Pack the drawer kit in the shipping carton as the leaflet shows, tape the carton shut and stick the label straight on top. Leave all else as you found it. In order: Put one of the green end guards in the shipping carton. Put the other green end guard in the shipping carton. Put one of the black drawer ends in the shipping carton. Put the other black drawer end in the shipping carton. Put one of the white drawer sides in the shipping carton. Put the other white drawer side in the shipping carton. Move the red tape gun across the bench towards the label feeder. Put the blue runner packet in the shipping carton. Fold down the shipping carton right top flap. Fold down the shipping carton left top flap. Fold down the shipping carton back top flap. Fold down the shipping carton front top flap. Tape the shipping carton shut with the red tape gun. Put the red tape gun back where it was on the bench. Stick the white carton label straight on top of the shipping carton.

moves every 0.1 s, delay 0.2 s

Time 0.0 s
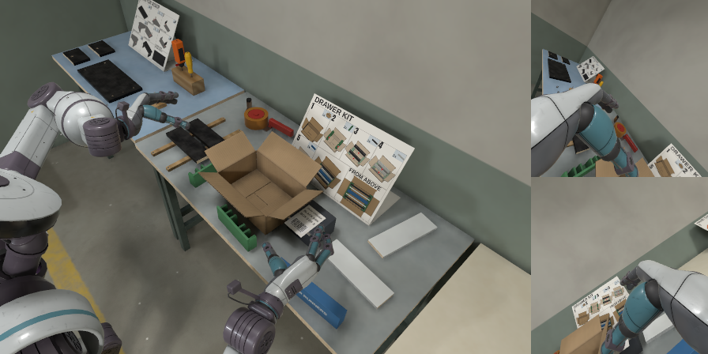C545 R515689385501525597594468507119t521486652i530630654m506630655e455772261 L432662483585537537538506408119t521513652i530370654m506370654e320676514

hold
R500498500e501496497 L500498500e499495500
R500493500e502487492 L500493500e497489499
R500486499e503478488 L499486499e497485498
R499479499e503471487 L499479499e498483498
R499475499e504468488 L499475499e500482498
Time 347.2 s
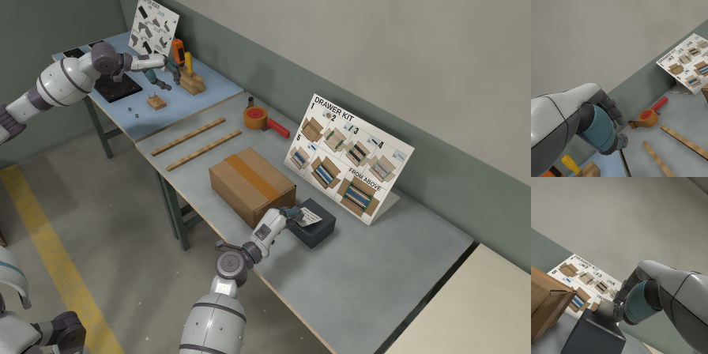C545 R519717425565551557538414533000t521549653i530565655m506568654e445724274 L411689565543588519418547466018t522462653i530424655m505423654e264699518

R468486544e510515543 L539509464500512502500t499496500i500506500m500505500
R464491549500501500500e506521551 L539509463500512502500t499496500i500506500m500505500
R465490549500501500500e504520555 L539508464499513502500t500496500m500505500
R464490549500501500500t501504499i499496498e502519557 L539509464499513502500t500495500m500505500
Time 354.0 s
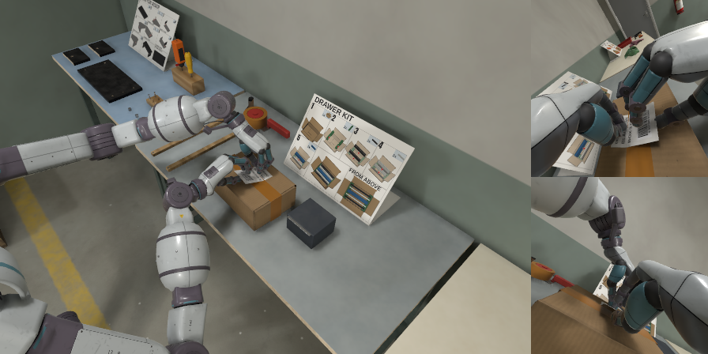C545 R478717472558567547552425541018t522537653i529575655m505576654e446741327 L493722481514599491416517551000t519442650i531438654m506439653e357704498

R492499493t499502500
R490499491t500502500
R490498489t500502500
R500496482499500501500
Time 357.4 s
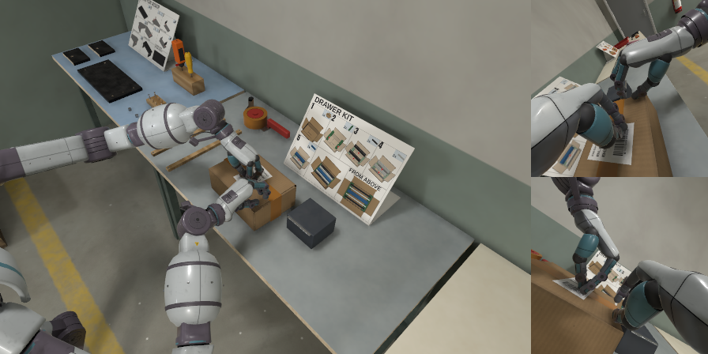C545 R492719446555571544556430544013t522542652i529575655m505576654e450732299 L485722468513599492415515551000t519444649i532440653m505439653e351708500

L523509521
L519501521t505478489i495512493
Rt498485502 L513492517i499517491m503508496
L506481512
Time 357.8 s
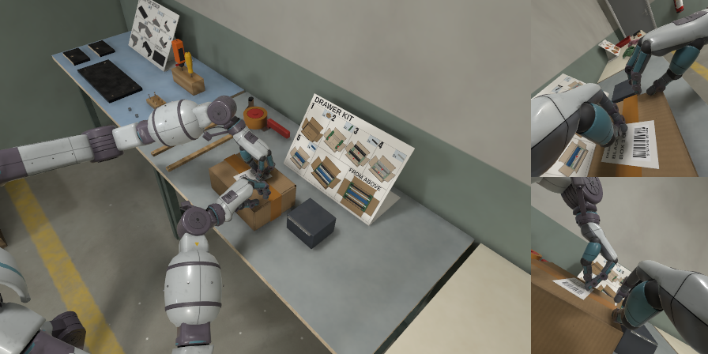C545 R492719446555571544556430544013t522542653i529575655m505576654e450732299 L494722474513599492415515551000t518438647i530442652m503438652e359704496

L501479506t507482491i500515492m503509496
Rt499485503 L500488502t505489495i500511496m502506498
Lt504496497i501506498m502504499
Lt502503500i501501500m501502500
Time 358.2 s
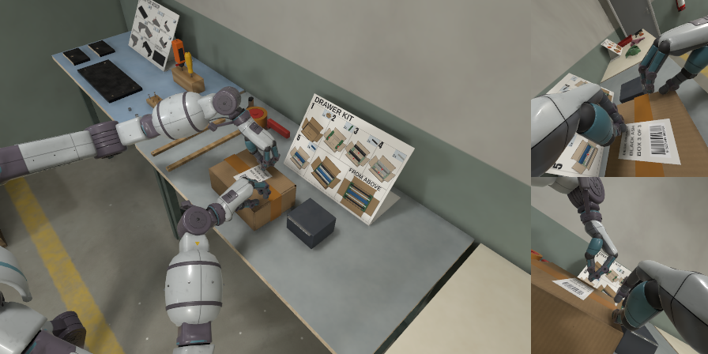C545 R493719446555571544556430545014t522541653i529575655m505576654e451732299 L497717479513599492415515551000t518437647i530441652m503437653e362699496

Lt500509502i500496502m500499501
Rt499484503 Lt499512503i501493503m500497502
Rt499484502
Lt498511502i502494502
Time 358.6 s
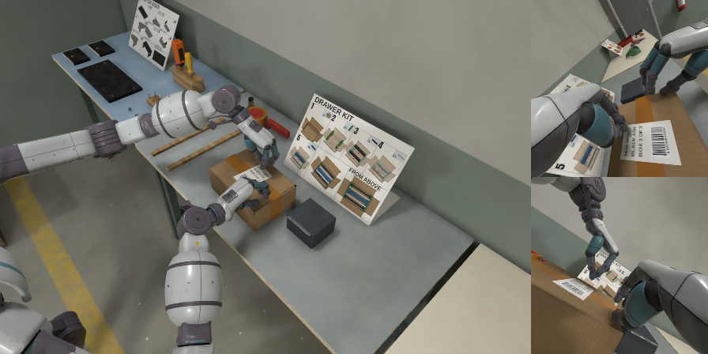C545 R492719446555571544556430545014t521541653i529575655m505576654e451732299 L497716479513599493415515551000t519439647i532441653m504438653e362699496

L502502501t498511502i502493502
Lt497511502m499496502
Lt497511502i503492502
hold
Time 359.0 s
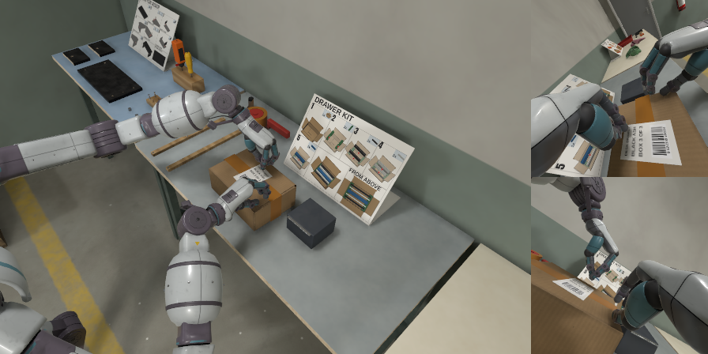C545 R493719446555571544556430544014t521541653i529575655m505576654e451732299 L497716479513599493415515551000t519441646i533442653m504438653e362699496

Rt498484503 Lt498507502
R501505500t498481503i500503500m500502500 L499500502t501496500i499503500m500501500
R501494496500500500500t499477502i500506500m500506500 L491497507500497499500t502501501i499499501m500496500
R502482489501500499500t499472501i500509500m500509500e506488489 L480492514499493497500t502514503i497486501m500485500e472505518
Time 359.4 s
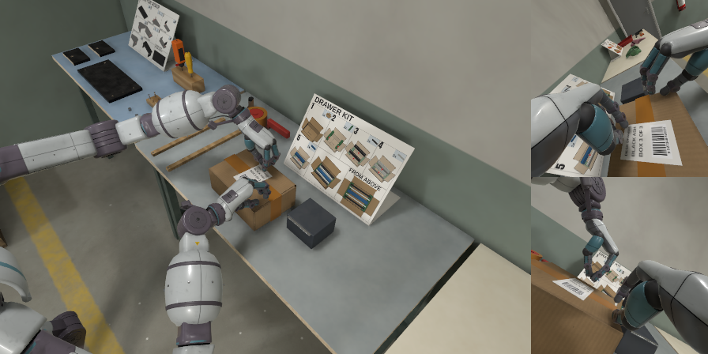C545 R493719446555571544556430544015t521541653i529575655m505576654e451732299 L497716479513599493415515551000t516452649i536434655m503434655e363699496

R508473474502500496500t498470500i500510500m500510500 L468487522499489495500t502524504i498478501m500478501
R515470461504500494500t498480499 L460483526499488494500i498479500m501482500
R520471454506500493500t500504499 L457482526498487494500t501511501i498488499m502490500
R522473453507500492500t501516500e493474446 L457481526498487494500t501504500m502497499
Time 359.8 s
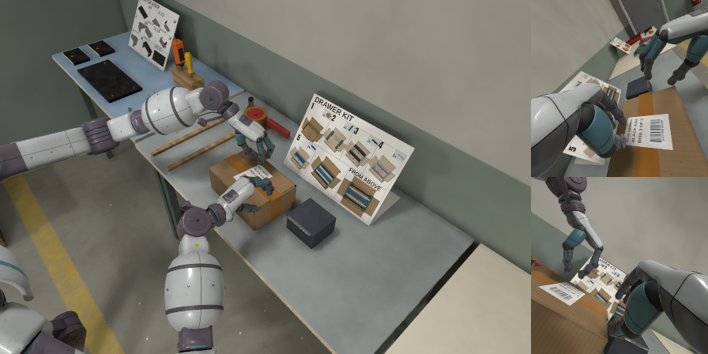C545 R495711440557569545553427543054t520512654i530586655m505586654e452728294 L489712486518598494411519541029t519467652i533418657m503417656e353701502

R523474453507500492500t501517500 L458482528498487494500t501501500
R522475455506500492500 L458483529499487494500i499500499
R518479462505500494500 L458483528499486493500t501500501
R514484471504500495500e492481470 L457482527499486493500t501499501
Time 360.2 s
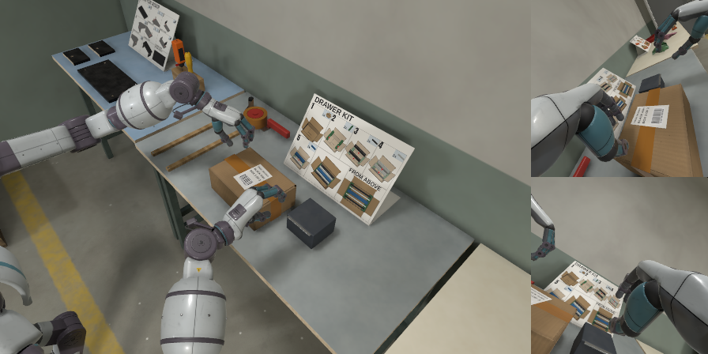C545 R503700421563558551545418536043t521525654i530588655m505588654e449717273 L472704498528596496407528524042t520473652i531411656m506411655e332705511

R509491483e495488482 L458483527498487494500
R504497494e498496494 L458483528498487494500
Re500501501 L459482528499487494500
L460484526499487494500
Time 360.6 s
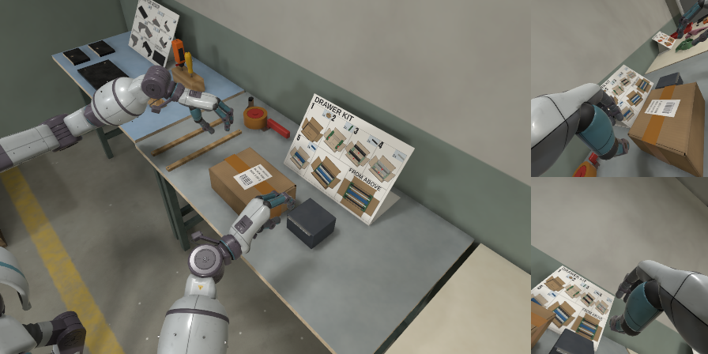C545 R508694411566552554540414533041t521527654i530588655m505588654e446709260 L456697509537593501407537505041t521472653i530411655m506411655e312707516

L467485521499489495500
L475489516499492497500
L487495509500496499500
hold
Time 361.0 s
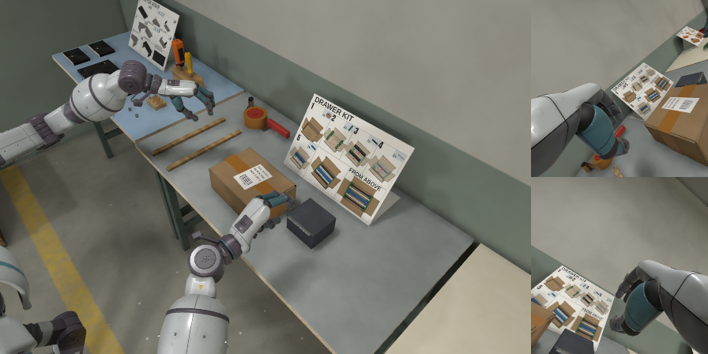C545 R508694411566552554540414533041t521527654i530588655m505588654e446709260 L443691519544590506411544490040t521472653i530411655m506411655e295707518

L500501500500500500500
hold
hold
hold
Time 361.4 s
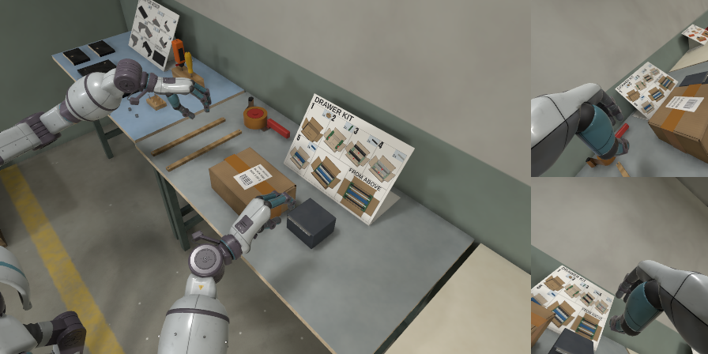C545 R508694411566552554540415533041t521527654i530588655m505588654e446709260 L439689521545589507412545487040t521472653i530411655m506411655e291707518

hold
L500500500
R500500500
hold
